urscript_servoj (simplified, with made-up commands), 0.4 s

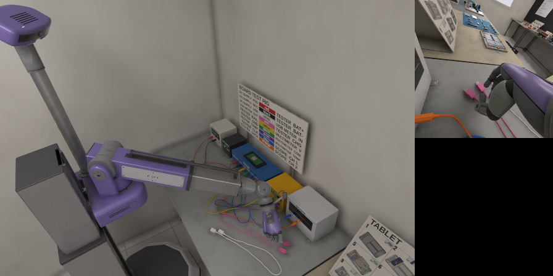R joints 35 72 190 -42 -63 114, 562 -502 52, 24 -17 -96, -59 -80 -1, 3, tips 17 32 104, 18 64 105, 6 36 87, -8 31 78, -18 32 70. Torso joints 697. Base. Camera 27 -977 1098, 38 73 -57, 84 -53 -12
servoj([0.6196, 1.2577, 0.190, -0.7367, -1.1054, 1.9811])
rq_move(245)
set_thumb([0.017, 0.032, 0.104])
set_index([0.018, 0.064, 0.105])
set_middle([0.006, 0.036, 0.087])
set_ring([-0.008, 0.031, 0.078])
set_little([-0.018, 0.032, 0.070])
set_torso([0.697])
set_base([0.000, 0.000, 0.0000])

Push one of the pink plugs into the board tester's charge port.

servoj([0.6189, 1.2340, 0.196, -0.7515, -1.0876, 2.0038])
rq_move(246)
set_thumb([0.017, 0.031, 0.104])
set_index([0.018, 0.064, 0.104])
set_little([-0.018, 0.032, 0.071])
